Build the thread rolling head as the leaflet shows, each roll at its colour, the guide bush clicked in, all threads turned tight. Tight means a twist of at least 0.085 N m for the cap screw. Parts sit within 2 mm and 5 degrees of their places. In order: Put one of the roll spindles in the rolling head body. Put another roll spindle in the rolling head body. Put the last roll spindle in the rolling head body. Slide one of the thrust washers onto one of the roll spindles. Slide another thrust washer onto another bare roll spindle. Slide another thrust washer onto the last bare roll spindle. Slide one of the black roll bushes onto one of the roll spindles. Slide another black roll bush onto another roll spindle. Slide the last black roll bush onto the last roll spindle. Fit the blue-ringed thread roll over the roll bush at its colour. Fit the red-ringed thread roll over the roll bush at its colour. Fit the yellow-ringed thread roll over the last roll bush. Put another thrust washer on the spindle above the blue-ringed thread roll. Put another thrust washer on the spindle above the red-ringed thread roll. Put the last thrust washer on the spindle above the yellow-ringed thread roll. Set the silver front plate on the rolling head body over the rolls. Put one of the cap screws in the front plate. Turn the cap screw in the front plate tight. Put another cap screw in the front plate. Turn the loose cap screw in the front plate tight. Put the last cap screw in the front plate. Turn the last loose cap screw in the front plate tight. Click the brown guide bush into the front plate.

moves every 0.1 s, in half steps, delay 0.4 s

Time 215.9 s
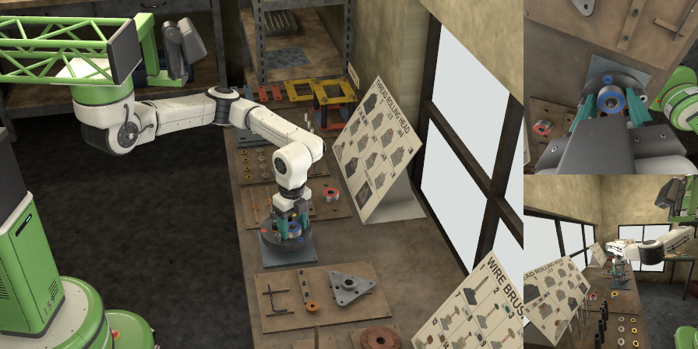C536 R508775559500600501420500440055e462713626

R532464561500464500500e481476524
R539490577500462500500
R542506580500462500500
R542518580500462500500
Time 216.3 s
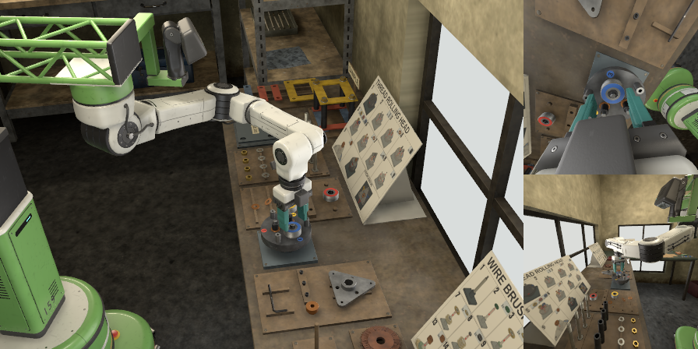C536 R509767560500600501423501436055e462709628

R542524577500462500500
R540528575500462500500e487508507
R540532575501462499500e490508504
R539536574501462499500e493512501
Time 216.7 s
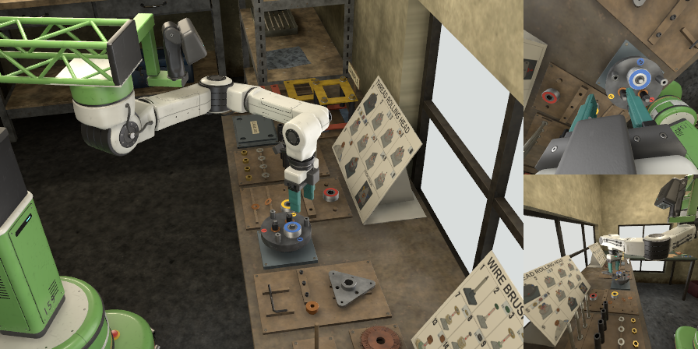C536 R516763574500600501443500418055e458706632

R539538574500462500500e497516497
R539538574499462499500e503516494
R538538572501462499500
R536540568501464499500
